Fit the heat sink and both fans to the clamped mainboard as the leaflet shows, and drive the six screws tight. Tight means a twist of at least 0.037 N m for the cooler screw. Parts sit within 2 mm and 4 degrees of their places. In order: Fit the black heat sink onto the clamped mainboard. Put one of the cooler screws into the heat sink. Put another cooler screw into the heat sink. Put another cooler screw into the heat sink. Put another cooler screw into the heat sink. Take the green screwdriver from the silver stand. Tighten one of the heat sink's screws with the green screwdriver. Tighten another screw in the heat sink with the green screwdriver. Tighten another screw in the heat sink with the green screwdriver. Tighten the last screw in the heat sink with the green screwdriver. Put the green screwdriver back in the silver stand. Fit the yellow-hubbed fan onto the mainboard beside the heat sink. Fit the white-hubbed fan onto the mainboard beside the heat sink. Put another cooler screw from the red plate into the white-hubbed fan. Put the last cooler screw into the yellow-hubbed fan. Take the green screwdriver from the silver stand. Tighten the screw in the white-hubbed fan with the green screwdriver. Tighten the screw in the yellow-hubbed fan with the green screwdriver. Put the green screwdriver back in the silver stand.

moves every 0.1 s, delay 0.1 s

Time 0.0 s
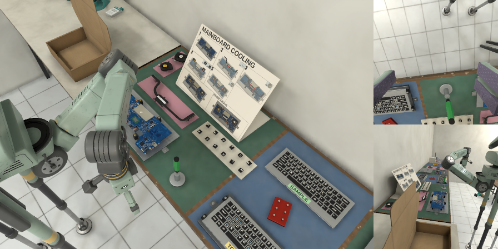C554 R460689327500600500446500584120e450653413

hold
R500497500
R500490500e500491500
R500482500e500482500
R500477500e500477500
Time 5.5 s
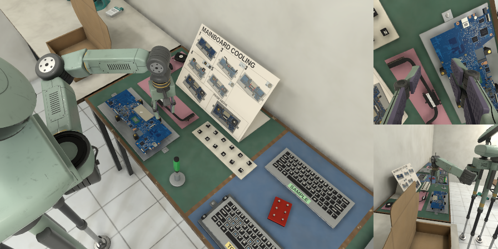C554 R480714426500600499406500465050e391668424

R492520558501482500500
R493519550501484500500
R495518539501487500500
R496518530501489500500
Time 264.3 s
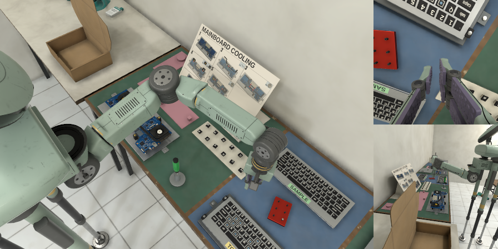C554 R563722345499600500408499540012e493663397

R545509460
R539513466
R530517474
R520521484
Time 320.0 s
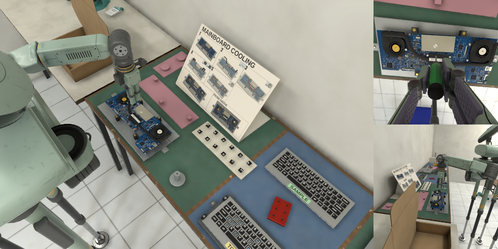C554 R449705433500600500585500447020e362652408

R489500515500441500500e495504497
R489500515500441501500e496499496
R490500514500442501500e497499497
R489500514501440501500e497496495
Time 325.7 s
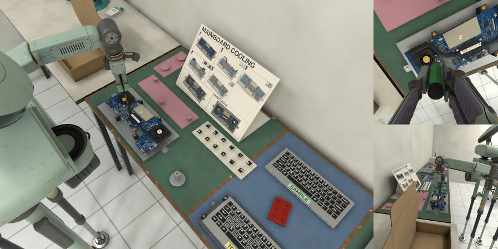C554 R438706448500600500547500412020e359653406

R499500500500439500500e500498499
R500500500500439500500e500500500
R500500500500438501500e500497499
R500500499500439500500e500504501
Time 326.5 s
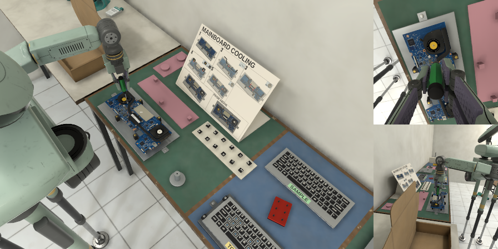C554 R438706448500600500580500560020e359652405

R501499500500438500500e500501501
R501499500500442500500e500500501
R500500500500464500500
R500500500500484500500
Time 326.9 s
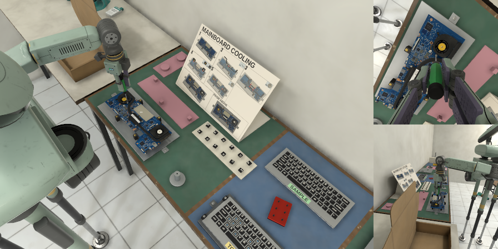C554 R438706448500600500519500598020e359651405

hold
hold
R500503500
R499505500500504500500
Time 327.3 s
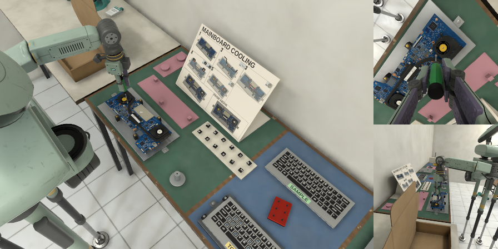C554 R438706448500600500516500599020e359651405

R499504500500524500500
R500501500500547500500
R500501501500559500500
R500501501500562500500
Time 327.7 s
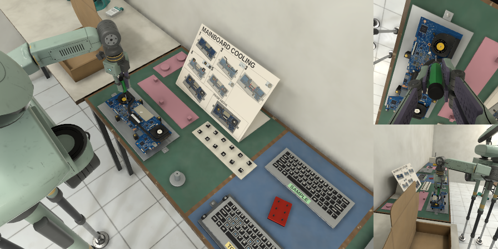C554 R438707448500600500563500577020e358657407

R500501501500563500500
R501501501500563500500e501510505
R501501501500562500500
R501501500500563500500e500500500
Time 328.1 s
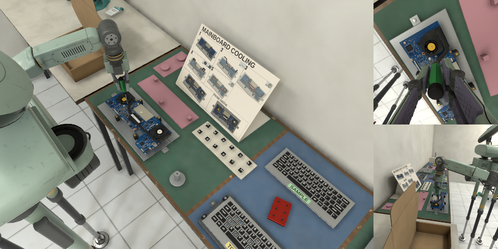C554 R438707448500600500600500500020e358662410

R501501500500561500500e500501500
R501501500500562499500e500496498
R501501500499563500500e499501500
R501501500499563500500e500499500
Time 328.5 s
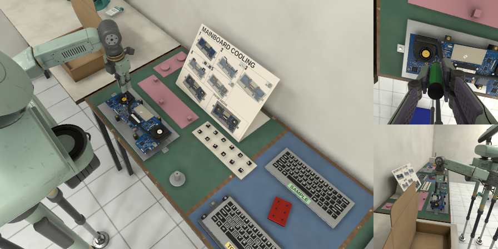C554 R438707448500600500564500423020e358662409

R501501499500561500500e500502501
R500501499500561500500e500503501
R500501499499563500500e499501500
R500501500499562500500e500500500
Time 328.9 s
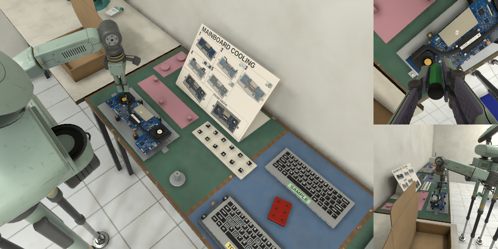C554 R439707448500600500484500401020e358662409

R500501499499563500500e500497499
R500501499500562500500e500504501
R500501499500563500500e500499499
R500501499500563500500e500503501
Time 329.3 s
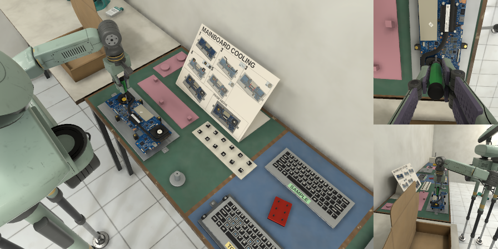C554 R439707448500600500414500449020e358662409

R499501500500562500500e500498499
R499501500500558500500e500500500
R500499500500534500500
R500497500500506500500
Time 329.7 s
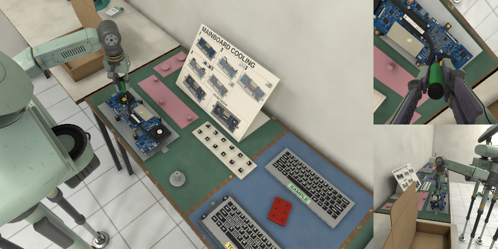C554 R438707447500600500402500520020e358662409

R500496500500475500500
R500497500500453500500
R501499501500441500500e501484494
R501500501500439500500
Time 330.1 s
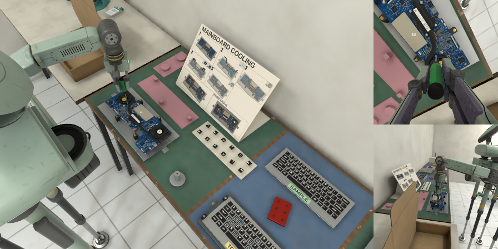C554 R439706448500600500406500467020e359657407

R500500501500439500500
R500499501500438500500e501490496
R500500501500439500500e500498499
R500501501500439500500e499505502
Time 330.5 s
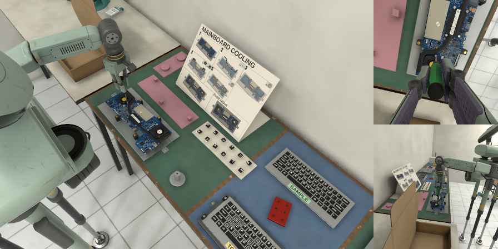C554 R439706448500600500464500407020e359652406

R499500500500439500500e500499499
R500499500500438500500e499502500
R499500501500439500500e500497498
R500500501500440500500e499501500
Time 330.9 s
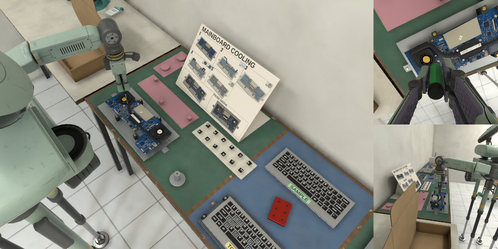C554 R439706448500600500547500412020e359652406

R499500500500439500500e499501500
R499500500500438500500e499502500
R499500500500438501500e500500500
R499500500500438501500e500498499
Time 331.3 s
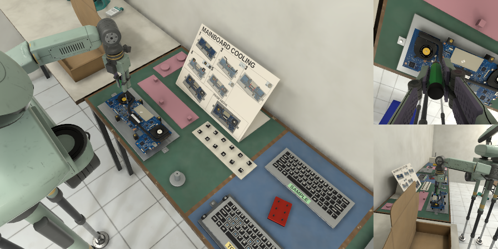C554 R438706448500600500598500479020e359653406

R500500499500440500500e500499499
R499500499500439500500e499500499
R500500499500438500500e499498498
R500500499500439500500e500500500
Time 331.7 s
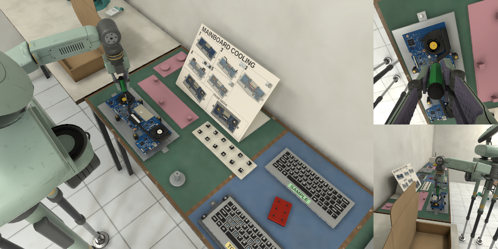C554 R438706448500600500580500561020e359652405

R500500499500439500500e501499500
R500499500500442500500
R500500500500463500500
hold
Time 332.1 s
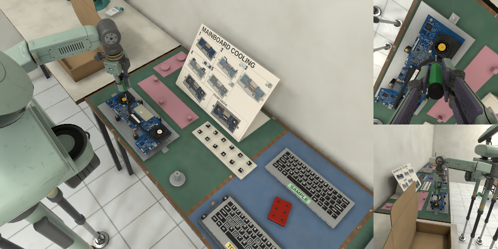C554 R438706448500600500518500598020e359649404

R500500500500497500500
hold
hold
R500502499
R500505500500504500500
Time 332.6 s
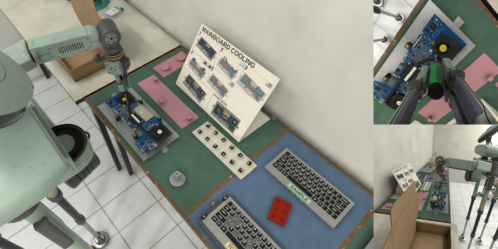C554 R438706448500600500515500599020e359649403

R500504500500524500500e498514506
R500502500500547500500e497523510
R500501501500559500500
R500501501500563500500
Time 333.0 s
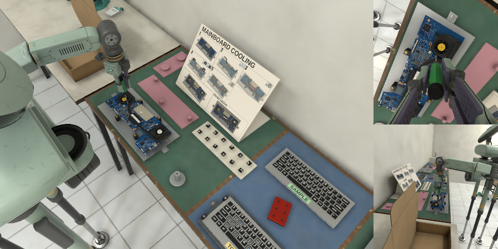C554 R438707448500600500554500584020e358656407

R500501501500563500500
R501501501500563500500e500515506
R501501500500563500500e500508503
R501501500500562500500e500503501
